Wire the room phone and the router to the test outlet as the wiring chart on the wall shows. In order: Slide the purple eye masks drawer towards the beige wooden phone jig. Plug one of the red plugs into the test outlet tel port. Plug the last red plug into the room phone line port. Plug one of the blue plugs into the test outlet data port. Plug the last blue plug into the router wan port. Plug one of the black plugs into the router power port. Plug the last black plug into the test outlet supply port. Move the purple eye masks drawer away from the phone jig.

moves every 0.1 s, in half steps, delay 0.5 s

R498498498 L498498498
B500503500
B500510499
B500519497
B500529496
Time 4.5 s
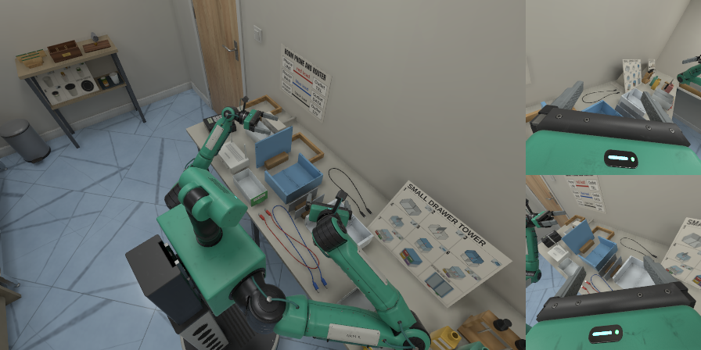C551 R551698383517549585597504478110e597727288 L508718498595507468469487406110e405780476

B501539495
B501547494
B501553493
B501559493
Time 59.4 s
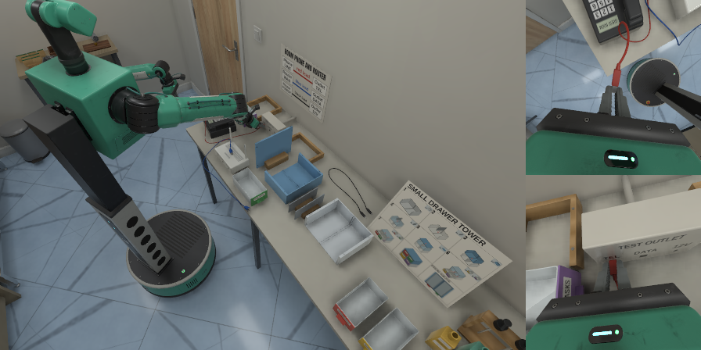C551 R493794588558571540556500417013e465689499 L372749583517598499491500400007e270707586

hold
hold
hold
R498490494
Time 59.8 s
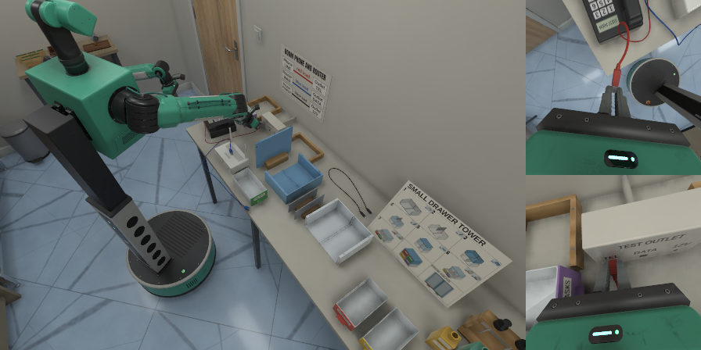C551 R493794588559571539556500417013e464689499 L372748583517598499491500400007e270707586

R495478490e510480501
R490458475496496498500
R487434459490494497500
R486420441486492497497
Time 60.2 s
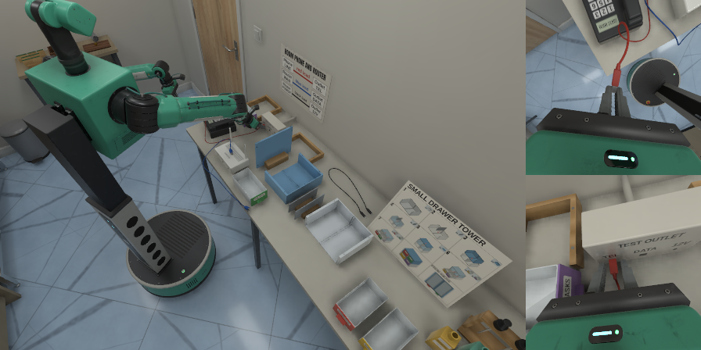C551 R492794588559571539556500417028e464689498 L372748582517598499491500400007e270707586

R485416427482488495500e551418459
R485420417478484493500e547424451
R485422415474482492500e546444435
R486428411472482494500
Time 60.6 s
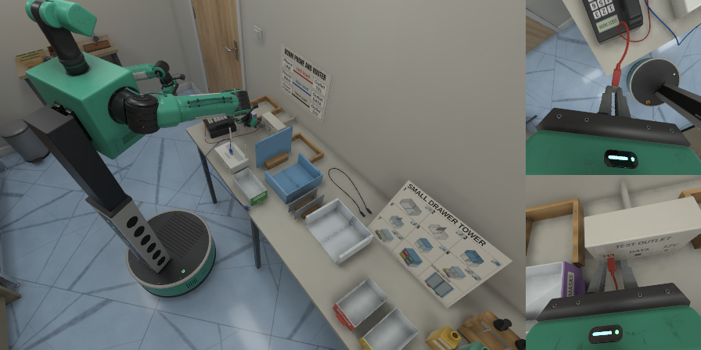C551 R491787584559571539557497418028e468684497 L372749583517598499491500400007e270707586

R486432405472482494500e537460426
R486438403472480494500
R487444397470480494500e527468424
R487450397468478494500e523474421
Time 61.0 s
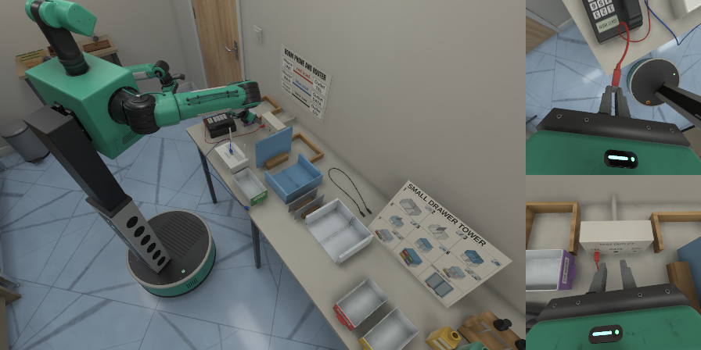C551 R488769569558573535565484426025e480667487 L372748582517598499491500400007e270707586

R487458395466478496500e519488415
R485462393466476496500e516494411
R485468391466476498500e510504408
R487476389464476500500
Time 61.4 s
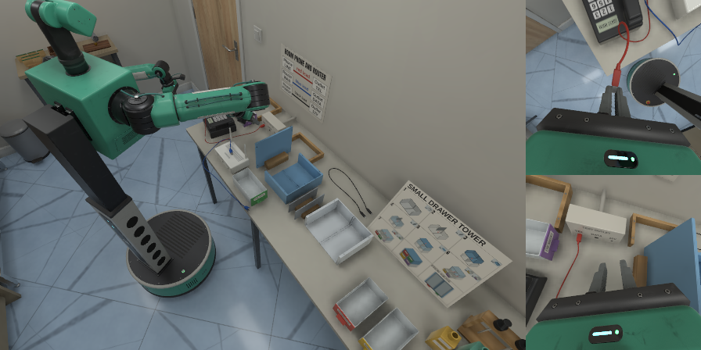C551 R485755548557577528574467441025e489657469 L372748582517598499491500400007e270707586

R485484389464474500500e501498416
R485492391464474502500e497504416
R485500387462474504500e492516409
R485506389464474506500e488514413
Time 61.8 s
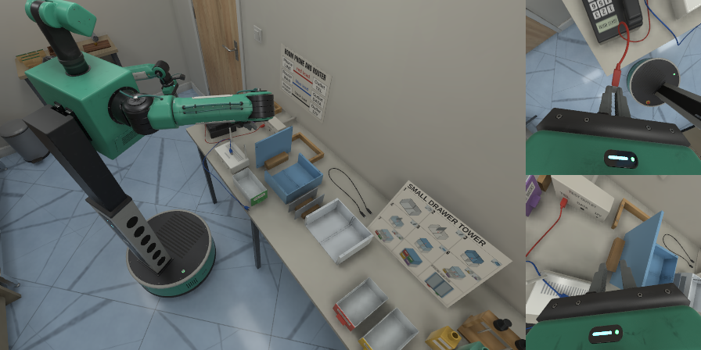C551 R482746525556581519581453464025e493653450 L372748582517598499491500400007e270707586

R485514389465476508500e484512413
R487522391467476510500e477514416
R487530393469476510500
R487536397471476512500
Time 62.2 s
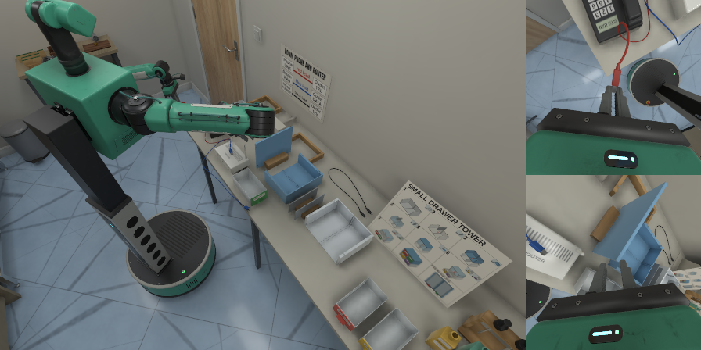C551 R479744501553585506585448494025e493653429 L372748582517598499491500400007e270707586

R486542399473476514500
R486552401475478514500
R488560407479480515500
R490566413481480515500
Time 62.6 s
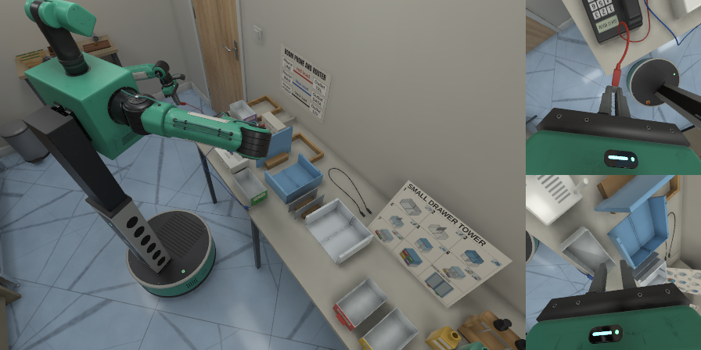C551 R476748477547588494586456524025e489657409 L372748582517598499491500400007e270707586

R491570421483482513500
R492570435487486511500
R493564451493490510500e503514512
R496550470496494506500e503516512
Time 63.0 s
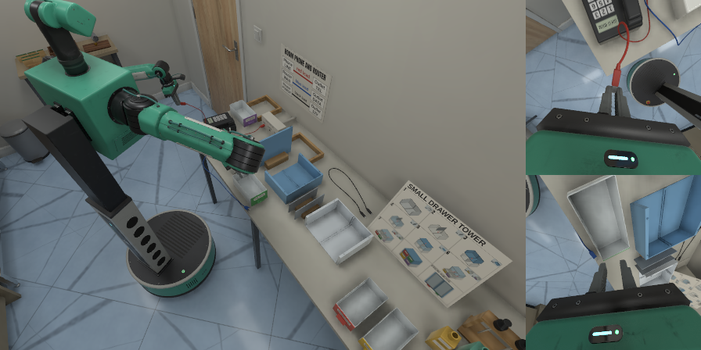C551 R474759455540590484584472547025e483657394 L372748582517598499491500400007e270707586

R497534484
R496518494
R498506500500498500500
hold
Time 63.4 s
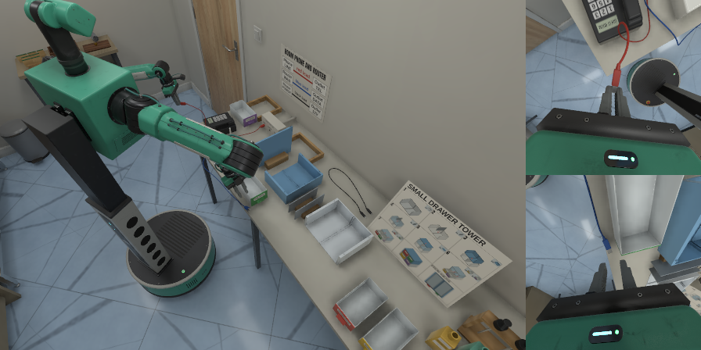C551 R472775439533592478579485560025e482658391 L372748582517598499491500400007e270707586

hold
hold
hold
hold
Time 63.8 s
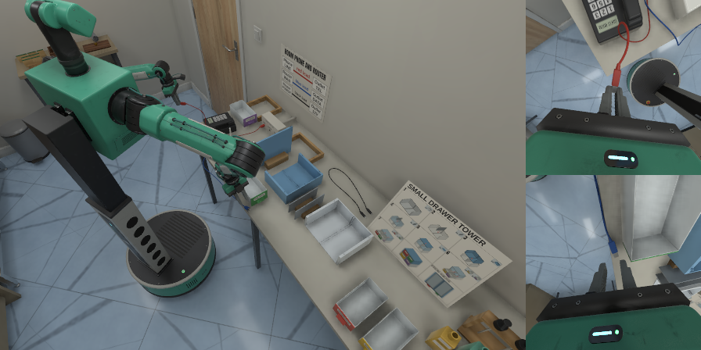C551 R472782436532592477578488561025e483661394 L372748582517598499491500400007e270707586

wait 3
R498506502498498496497
R500514502495494492500
R504528502489488487500e513542545
R506540502485484483500
R504544502485486483500
R506538502489488485500
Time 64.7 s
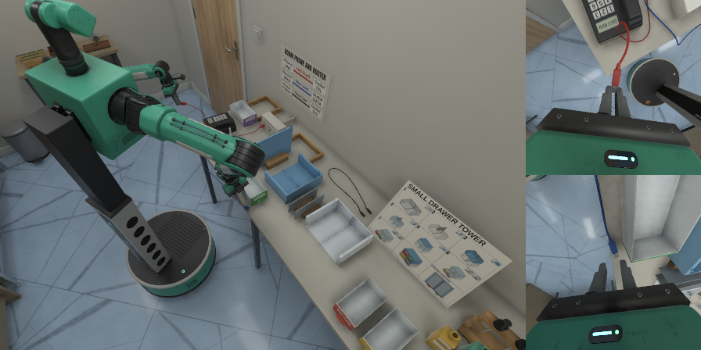C551 R472782436533592477578488562025e483661394 L372748582517598499491500400007e270707586

R506530498493492490500
R502522496
R502514496
R502510496
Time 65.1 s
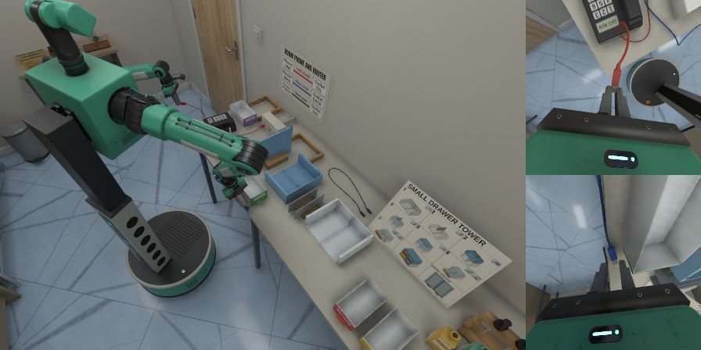C551 R473790437544586473570486570022e486669403 L372748582517599499491500400007e270707586

hold
R498500500
hold
hold
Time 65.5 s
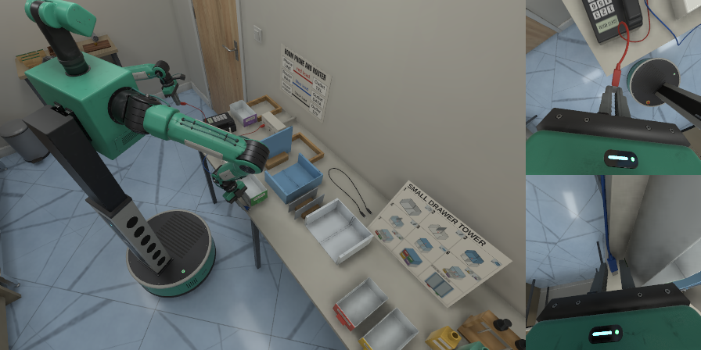C551 R475796437550582471566485574022e487677411 L372748582517598499491500400007e270707586

hold
R498498498500500498478
hold
hold
hold
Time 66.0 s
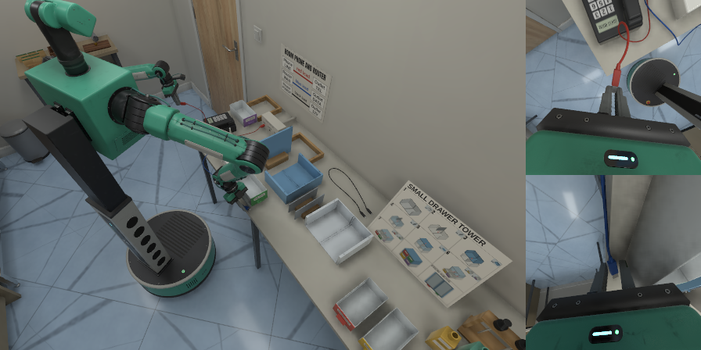C551 R475797437550582471566485574022e487678412 L372748582517598499491500400007e270707586

R496492502
R492478503
R483454511500498502500
R473430522500496504500
R464416538499492508500
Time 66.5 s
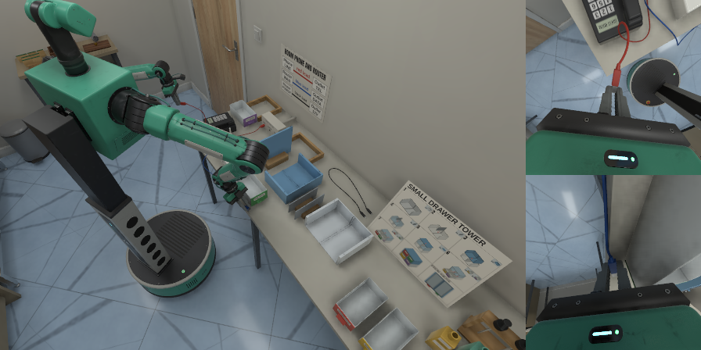C551 R475797436551581471566485574014e487678412 L372748582517598499491500400007e270707586

R457414551499488512500
R454416563499484516500
R451422569499480518500e509476511
R451428575501478520500
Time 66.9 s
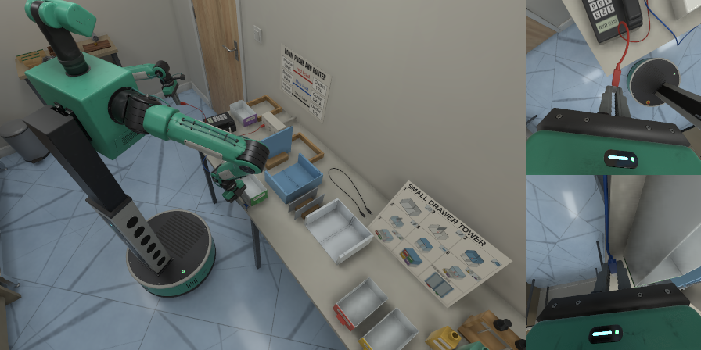C551 R474792438550582472566486574014e487675410 L372748582517599499491500400007e270707586

R451432579501476520500
R449434579503474520500
R449438579503474520500
R449440579505474520500
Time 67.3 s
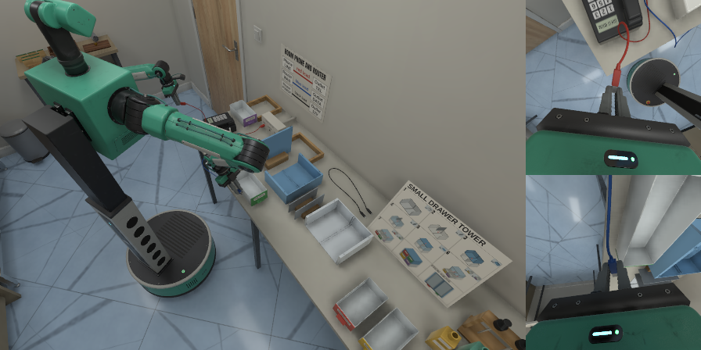C551 R465774448545586476560491579014e487669406 L372748582517598499491500400007e270707586

R451442579505474520500
R455448573505476516500
R462458560505482512500e511488553
R471468544503486510500
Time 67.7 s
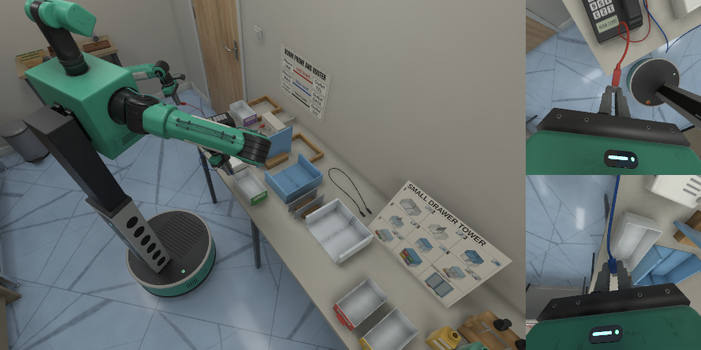C551 R455759466535592484545498589014e489666411 L372748582517599499491500400007e270707586

R480478529502492506500
R489488513502496504500
hold
R498498500
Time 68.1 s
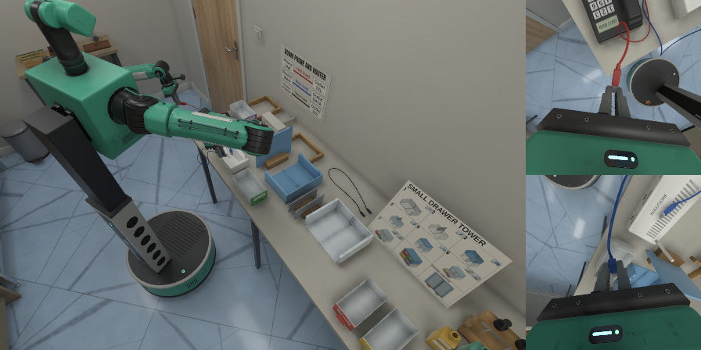C551 R445747483524597492527501596013e491665422 L372748582517599499491500400007e270707586

hold
hold
hold
hold
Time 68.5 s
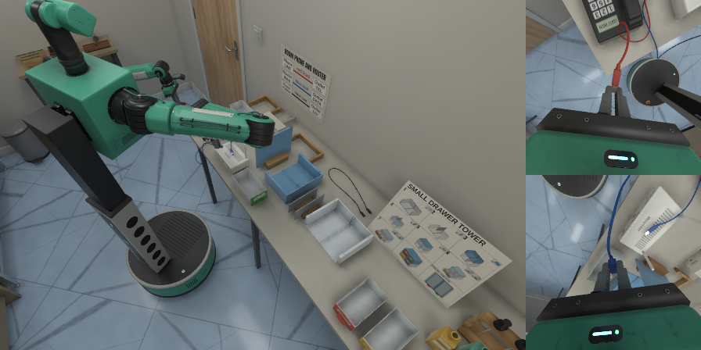C551 R440742490519598496520500598013e493663428 L372748582517598499491500400007e270707586

L496498496 B501501499
L494498494500498500500 B502502497
L491500491 B503503495
L489500491500498500500 B505504494
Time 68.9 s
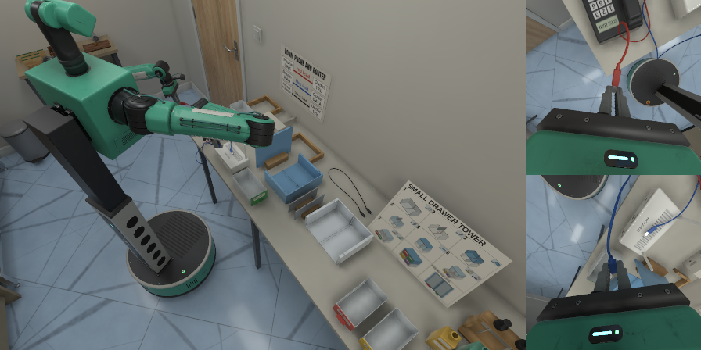C551 R440742491518598496520500598013e493663428 L372748582517598499491500400007e270707586

L489498489500498500500 B506505493
L487498487500496500500 B506506492
L485500483500496500500 B507507491
L483498481500496500500 B508508489
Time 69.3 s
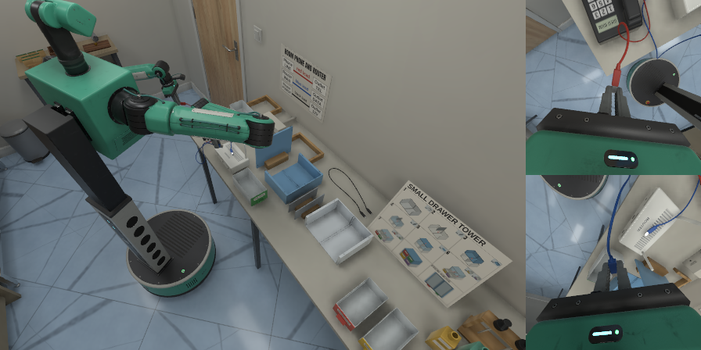C551 R440742491518598496521500598013e492663428 L372748582517599499491500400007e270707587

L481498481500496500500 B509509488
L481500481500494500500 B510509487
L479500479500494500500 B511510487
L479498477500494500500 B511510486
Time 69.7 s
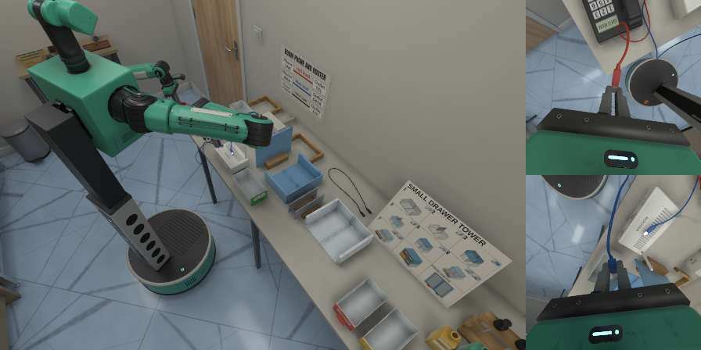C551 R441742492518598495523500597013e491663428 L372748582517599499491500400007e270708590

L479498477500494500500 B511510485
L478498475500494500500 B512511485
L478500475500494500500 B512511485
L477500477500494500500 B512511484
